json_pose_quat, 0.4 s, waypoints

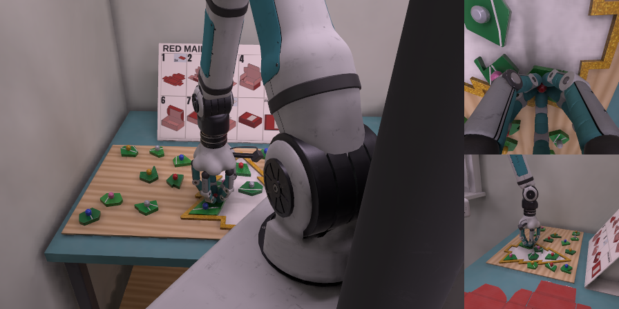R 406 -210 814, 0 0 -100, 37 93 0, 12, tips 0 -13 147, 13 -4 148, 8 12 146, -9 11 148, -13 -5 147. Base. Camera -73 354 1412, 51 -67 -55, -80 -60 0
{"arm": {"position": [0.406, -0.210, 0.814], "rotation": [0.000, -0.191, -0.982, 0.000], "gripper": 0.012, "thumb": [0.000, -0.013, 0.147], "index": [0.013, -0.004, 0.148], "middle": [0.008, 0.012, 0.146], "ring": [-0.009, 0.011, 0.148], "little": [-0.013, -0.005, 0.147]}, "base": [0.000, 0.000, 0.000]}

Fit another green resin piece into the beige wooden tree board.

{"arm": {"position": [0.406, -0.210, 0.823], "gripper": 0.021, "thumb": [0.000, -0.017, 0.147], "index": [0.017, -0.005, 0.148], "middle": [0.010, 0.016, 0.146], "ring": [-0.011, 0.015, 0.148], "little": [-0.017, -0.006, 0.147]}}
